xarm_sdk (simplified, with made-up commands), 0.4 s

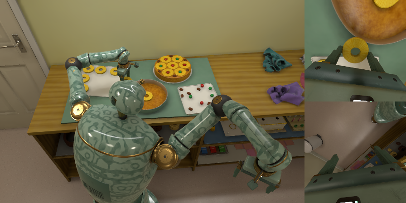R 179 -570 266, 1 0 -100, 0 100 0, 110. L 560 300 85, -1 1 -100, -98 -18 0, 76. Base. Camera -276 -423 1078, 57 35 -75, 51 -86 -2
right.set_servo_cartesian([179.3, -570.4, 265.8, -179.9, 0.6, 179.9])
right.set_gripper_position(850)
left.set_servo_cartesian([560.5, 300.1, 85.3, 179.8, 0.8, -79.9])
left.set_gripper_position(585)
base.move(0.0, 0.0, 0.0)

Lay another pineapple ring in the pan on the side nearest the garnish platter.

right.set_servo_cartesian([179.1, -570.5, 265.8, -180.0, 0.6, 179.9])
left.set_servo_cartesian([574.0, 202.1, 85.4, 179.8, 0.1, -75.8])
left.set_gripper_position(572)
base.move(-0.1, -0.1, 0.0)
